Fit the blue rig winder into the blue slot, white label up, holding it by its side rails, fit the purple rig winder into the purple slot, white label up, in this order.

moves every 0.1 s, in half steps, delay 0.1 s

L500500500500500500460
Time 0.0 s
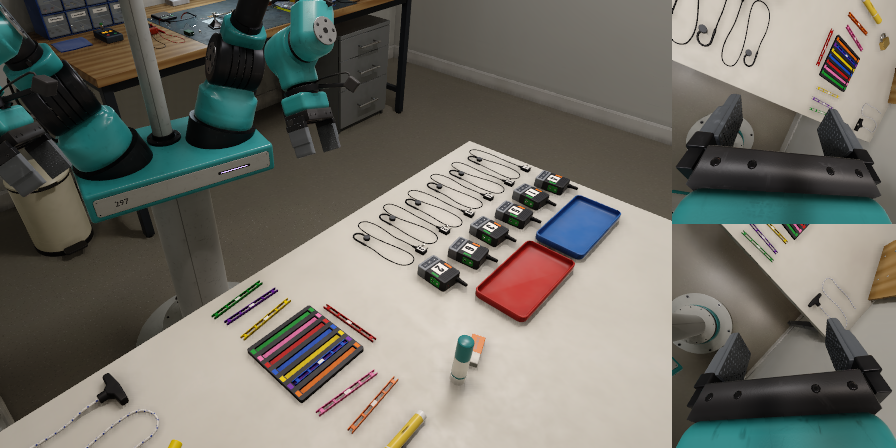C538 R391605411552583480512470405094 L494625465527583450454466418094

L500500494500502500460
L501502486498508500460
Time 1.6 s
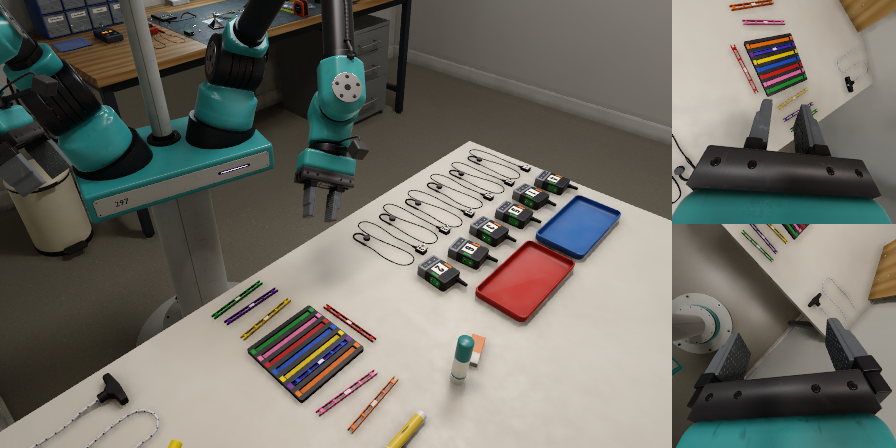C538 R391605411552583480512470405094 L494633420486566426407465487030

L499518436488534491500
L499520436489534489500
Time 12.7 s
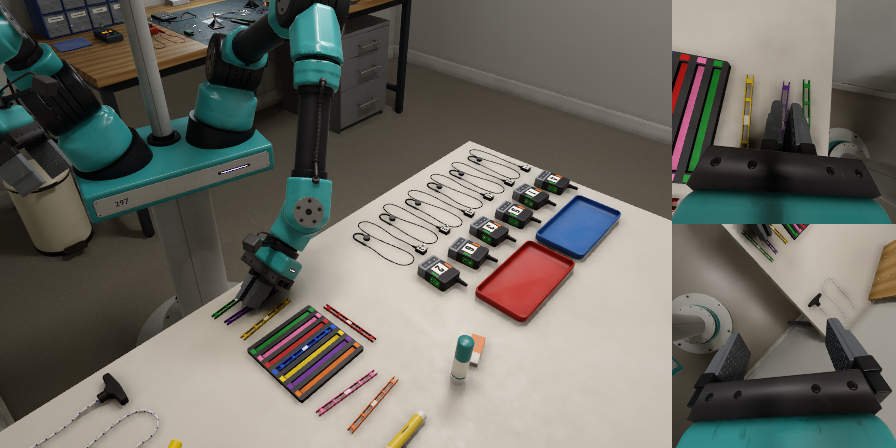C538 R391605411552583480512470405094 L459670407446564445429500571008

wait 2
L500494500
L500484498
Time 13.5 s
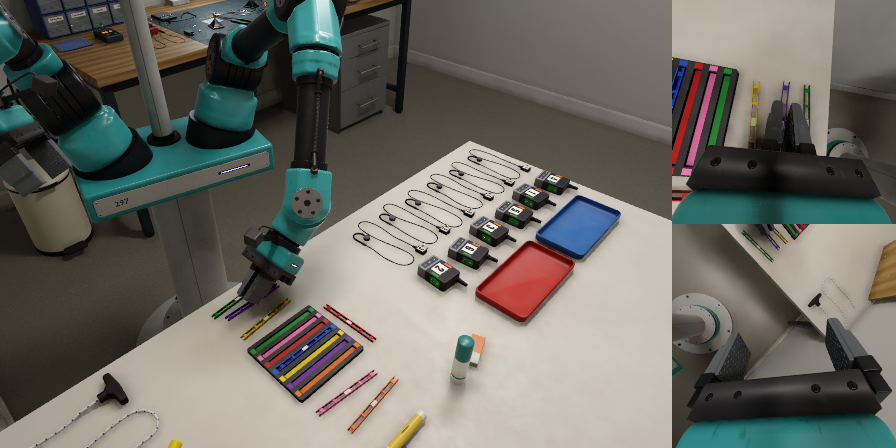C538 R391605411552583480512470405094 L461665405446564445429500571008

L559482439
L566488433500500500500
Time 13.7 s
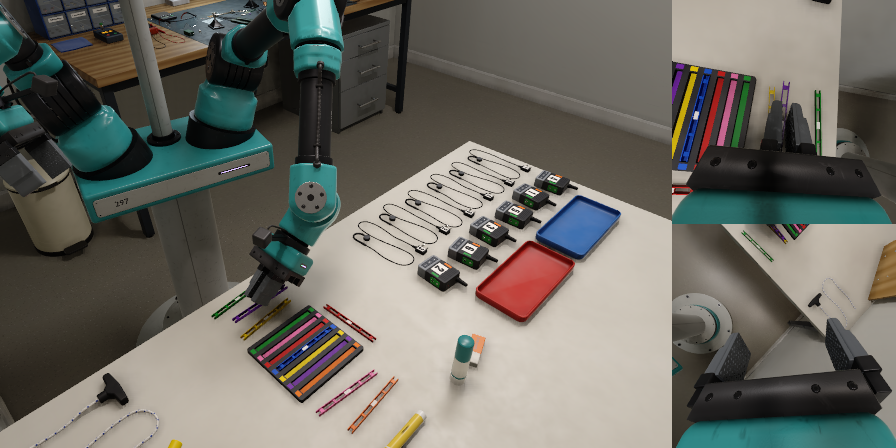C538 R391605411552583480512470405094 L466662400446564445429500571009

L570494430
L568502433
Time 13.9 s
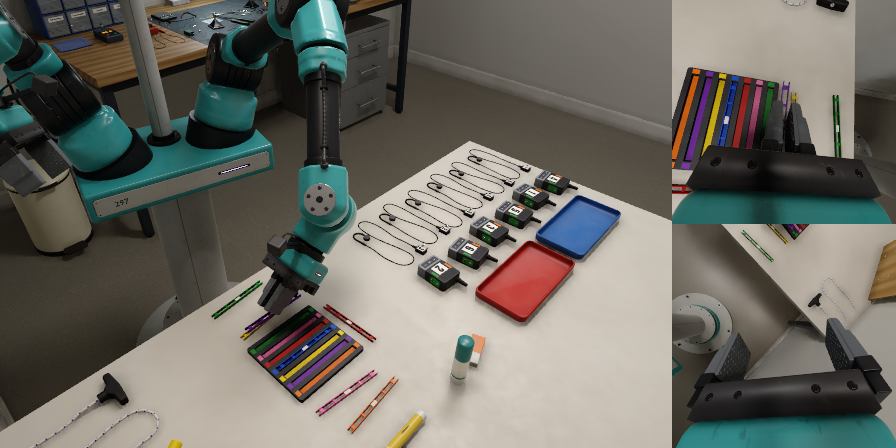C538 R391605411552583480512470405094 L475660391445564446430500571008

L561508439
L553510447
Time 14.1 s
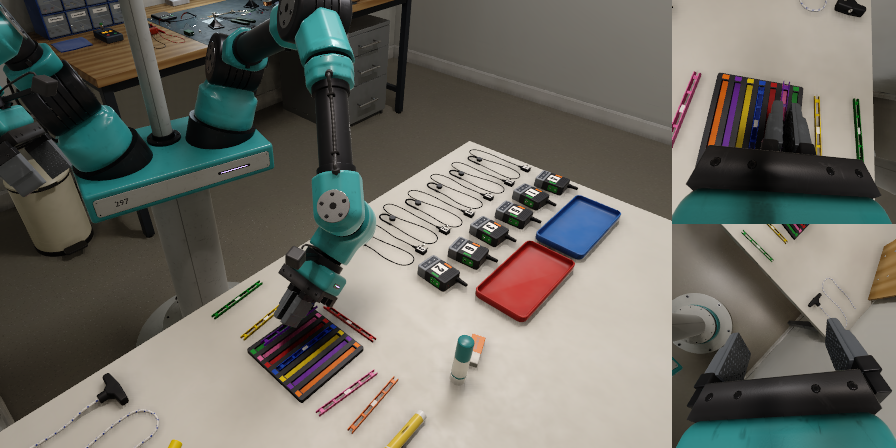C538 R391605411552583480512470405094 L482661384445564446430500571008

L540514458
L532518468
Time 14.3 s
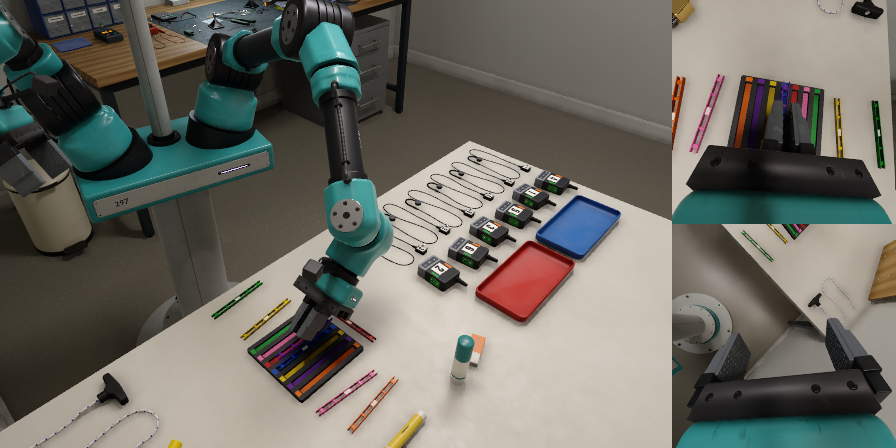C538 R391605411552583480512470405094 L488662379445564446430500571008

L519520479500500500500
L513518487
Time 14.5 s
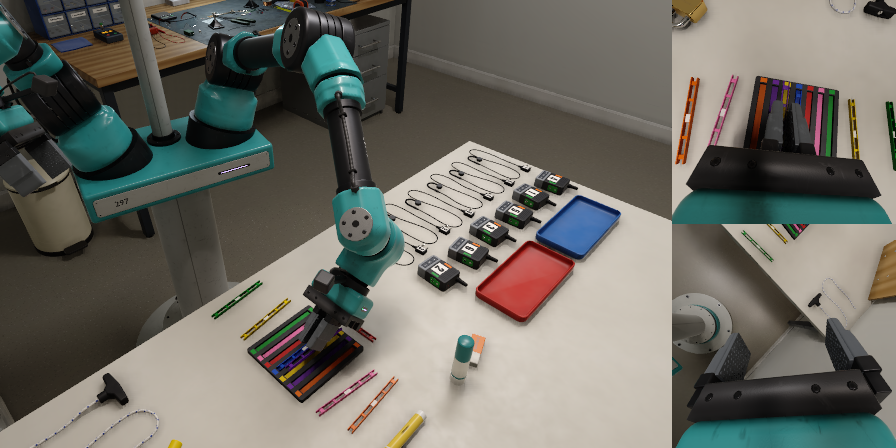C538 R391605411552583480512470405094 L490663376445564446430500571008

L504512494
L502508498
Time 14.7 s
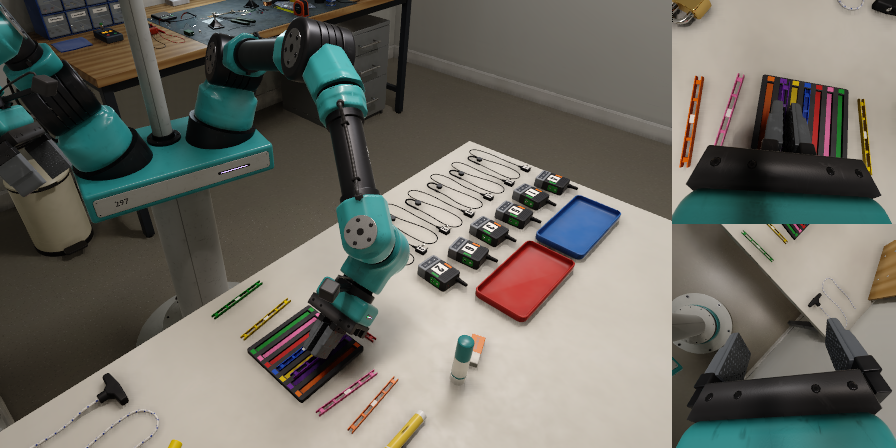C538 R391605411552583480512470405094 L492666375445564446430500571008

hold
hold
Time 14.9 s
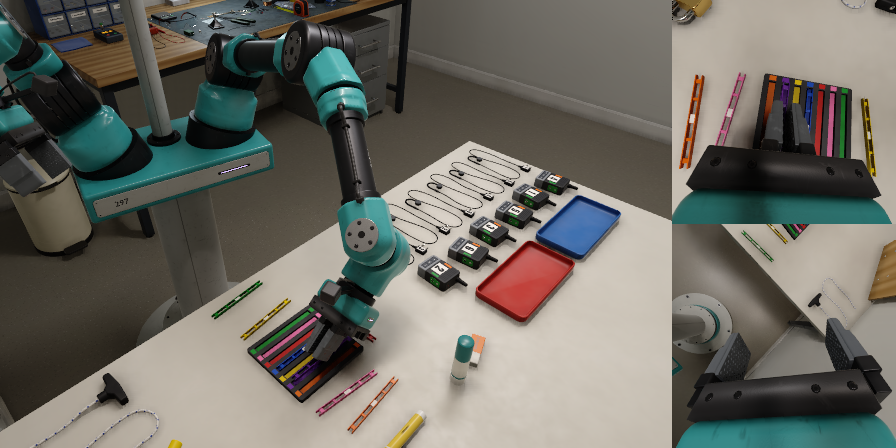C538 R391605411552583480512470405094 L492666374445564446430500571008

hold
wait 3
L500504500
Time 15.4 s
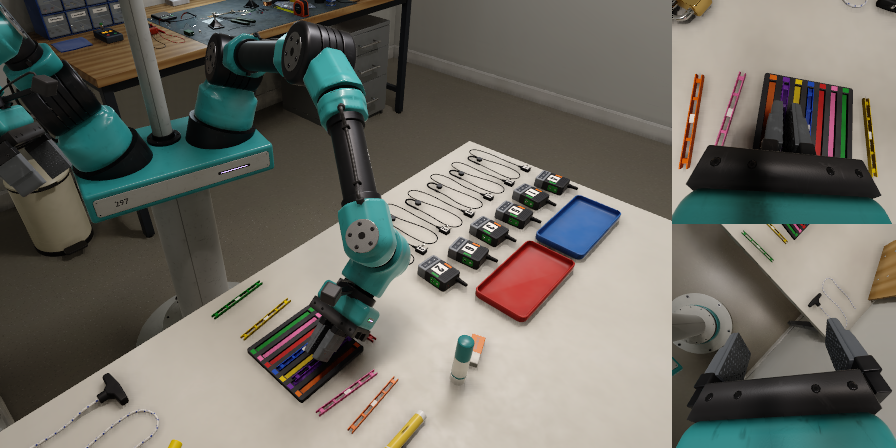C538 R391605411552583480512470405094 L492666375445564446430500571008

L500508500
L500508500
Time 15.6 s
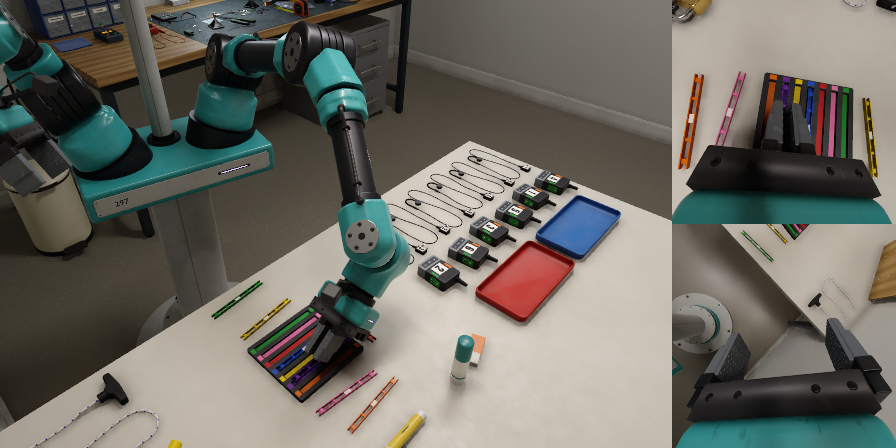C538 R391605411552583480512470405094 L492667375445564446430500571008

L500506500
L500506500
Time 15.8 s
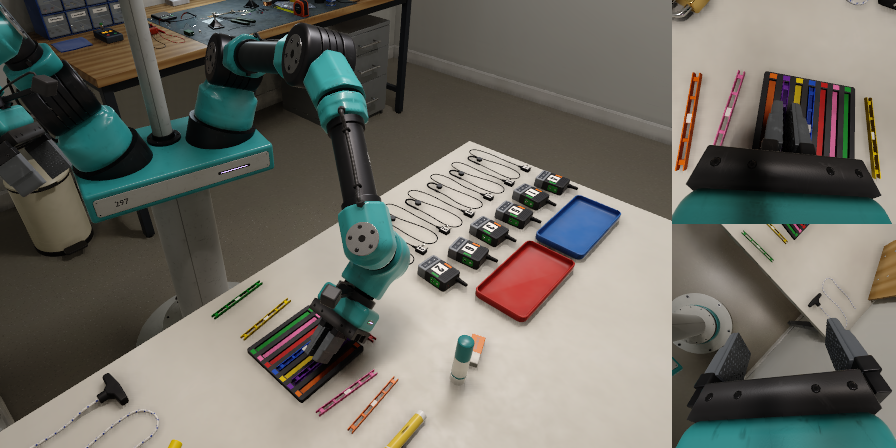C538 R391605411552583480512470405094 L492668374445564446430500571008

L500506500
L500504500
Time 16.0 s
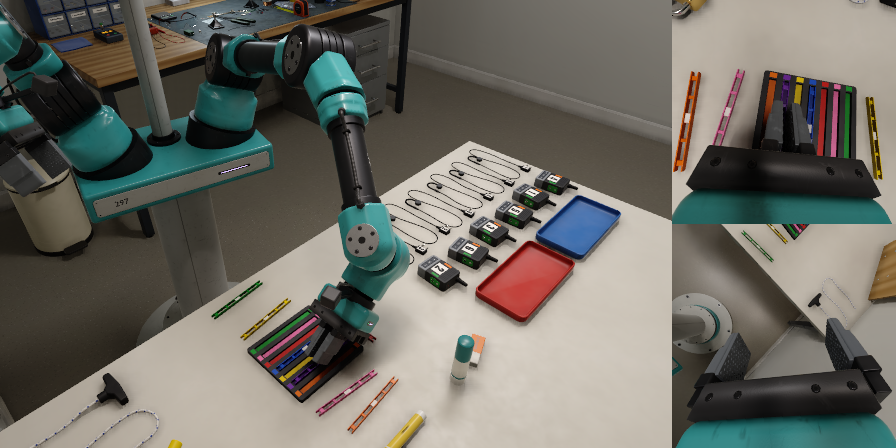C538 R391605411552583480512470405094 L492669374445564446430500571008

hold
hold
L500500500500500500510
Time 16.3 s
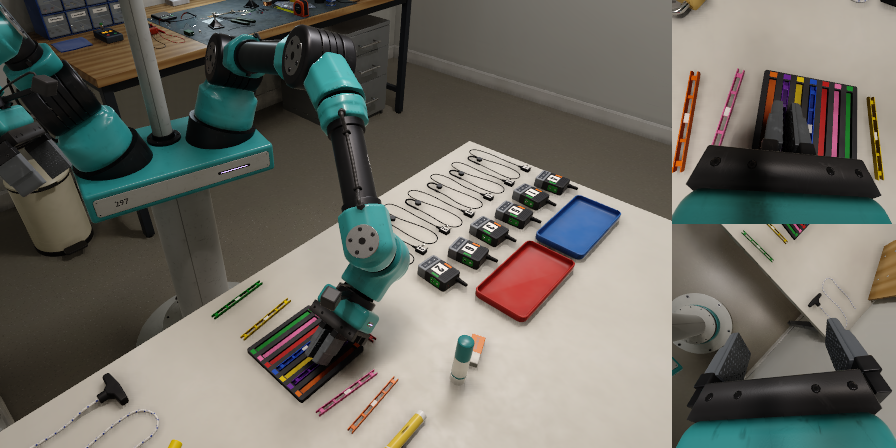C538 R391605411552583480512470405094 L492669374445564446430500571008

L500500500500500500507
hold
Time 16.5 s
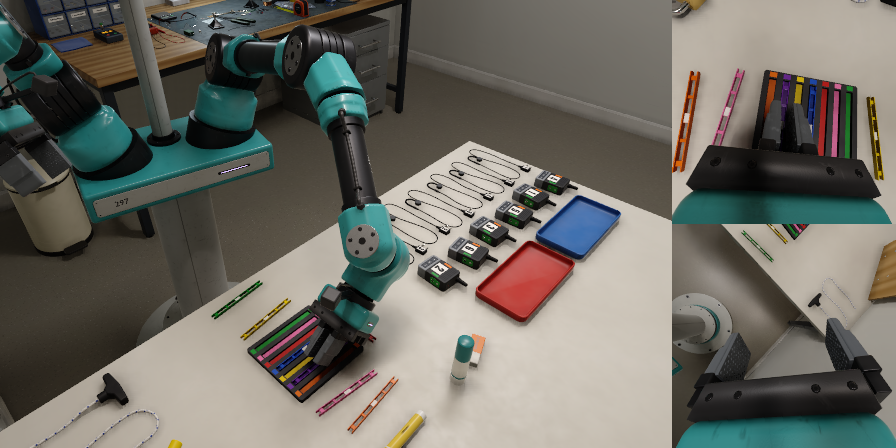C538 R391605411552583480512470405094 L492669374445564446430500571015

hold
L500494500
L500480500
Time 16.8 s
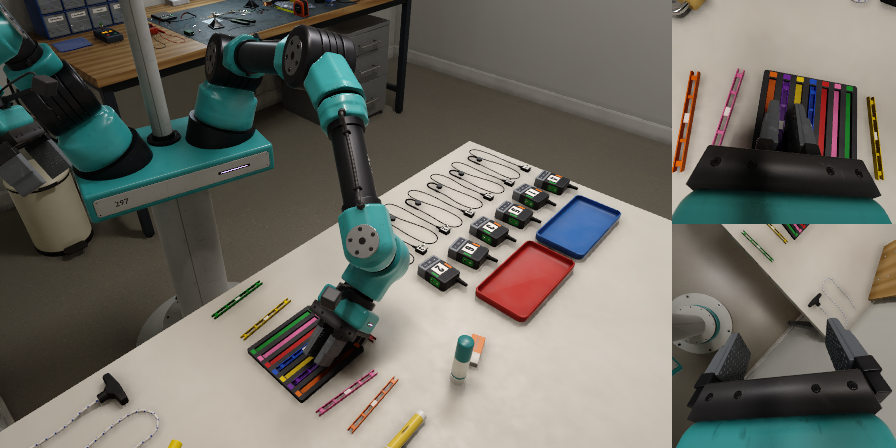C538 R391605411552583480512470405094 L492669374445564446430500571015

L503458512500500500535
L508436530
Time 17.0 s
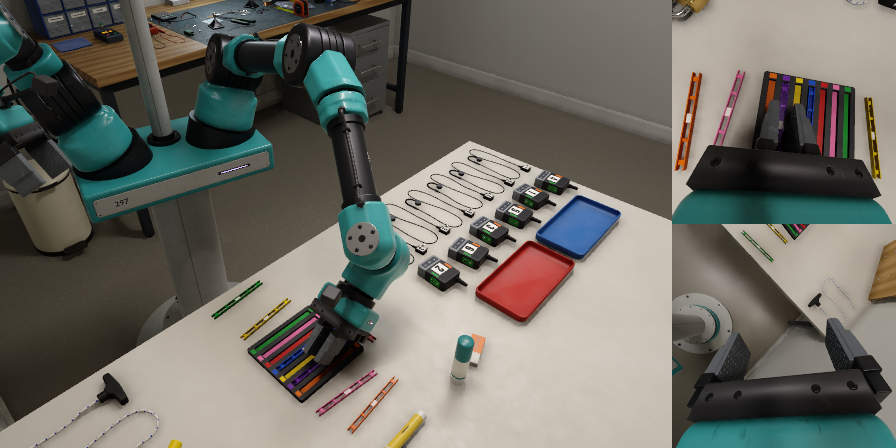C538 R391605411552583480512470405094 L492666375445564446430500571015

L513424553
L516428571
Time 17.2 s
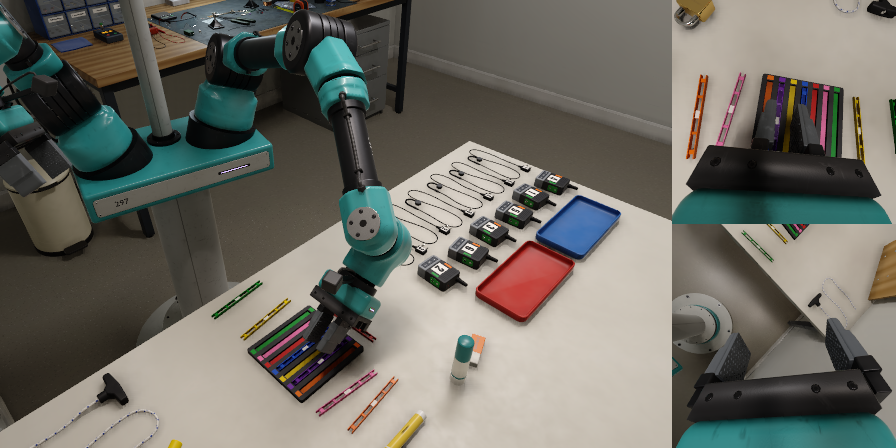C538 R391605411552583480512470405094 L493660378445564445429500571025

L518440573
L517450565
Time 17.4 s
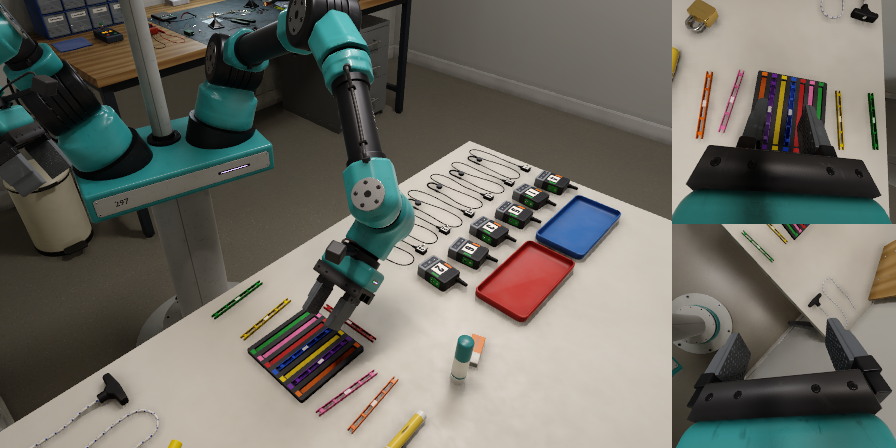C538 R391605411552583480512470405094 L495651387446564445429500571048

L514462547
L509470528
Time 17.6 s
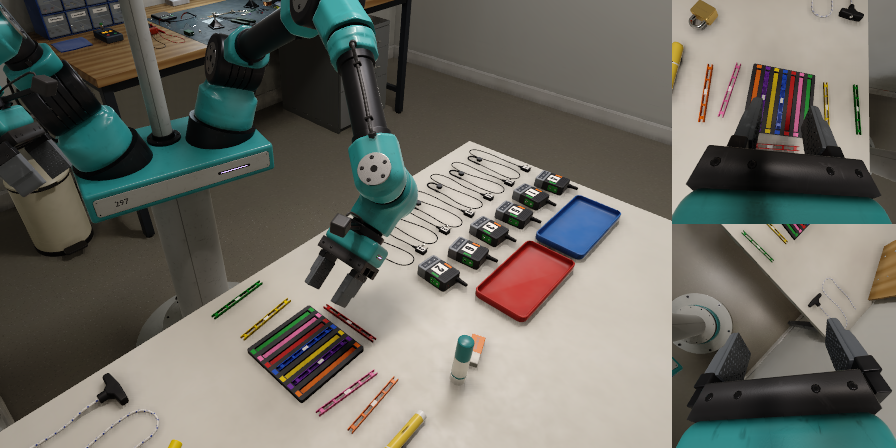C538 R391605411552583480512470405094 L496646393446564445429500571050

L503480514
L502486506
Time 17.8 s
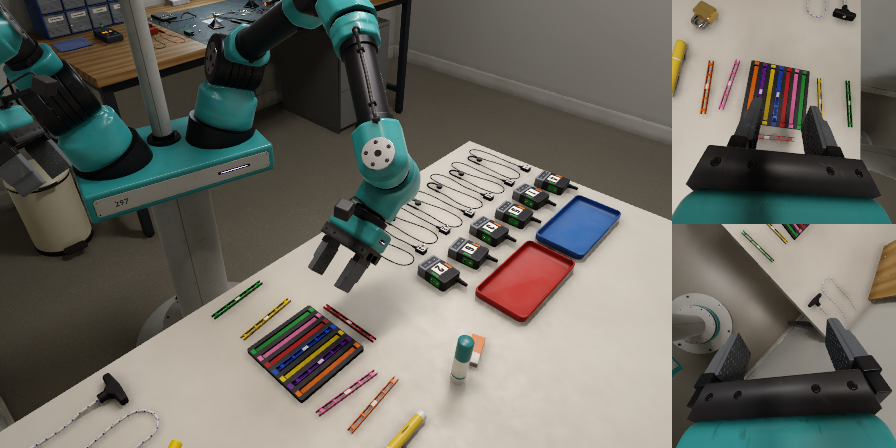C538 R391605411552583480512470405094 L497643395446564445429500571050

L500494502
hold
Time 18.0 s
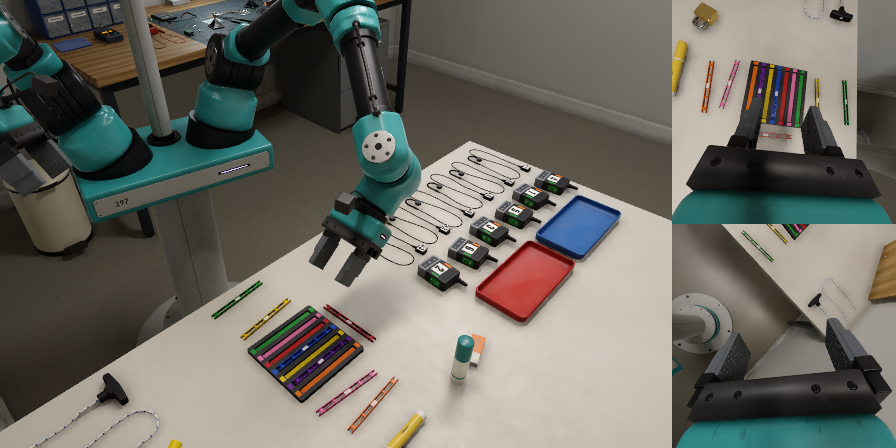C538 R391605411552583480512470405094 L497642396445564446430500571050

hold
hold
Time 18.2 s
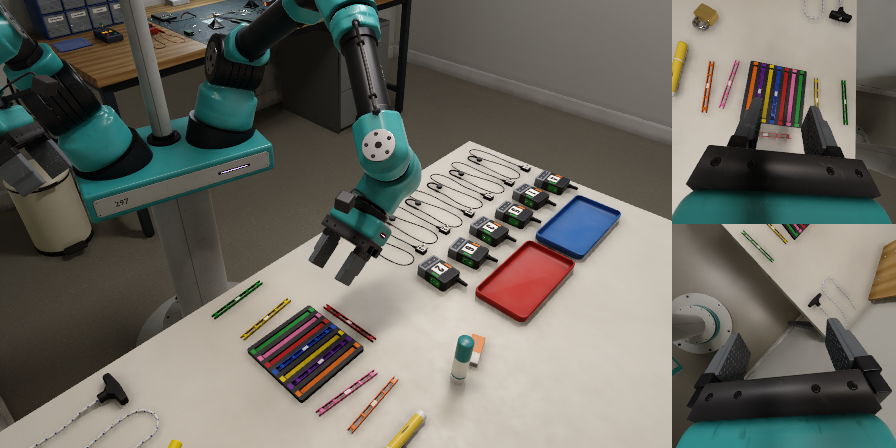C538 R391605411552583480512470405094 L497641396445564446430500571050

hold
hold
